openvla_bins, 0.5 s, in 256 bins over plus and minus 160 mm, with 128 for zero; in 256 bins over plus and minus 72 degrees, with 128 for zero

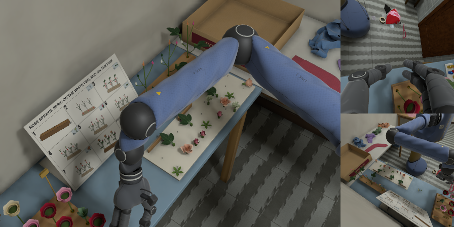R -98 338 1033, 3 93 37, -68 28 -67, 28, tips 0 -26 176, 15 25 178, -15 25 178. Base. Camera 1183, 0 -62 -78

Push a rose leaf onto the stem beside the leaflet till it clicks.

133 123 138 120 124 129 46 128 128 128 128 128 128 128 128 128 128 128 128
